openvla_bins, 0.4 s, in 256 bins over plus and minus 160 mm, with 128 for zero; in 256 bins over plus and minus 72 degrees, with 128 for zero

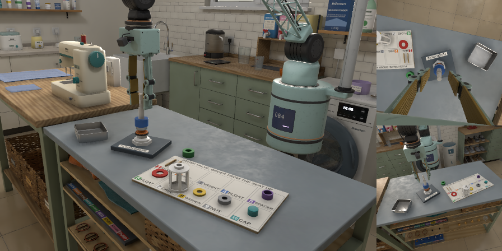R -165 -89 1128, -3 94 34, -70 -26 66, 65. Camera 477, 3 -94 -33

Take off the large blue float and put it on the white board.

127 166 142 128 128 128 94
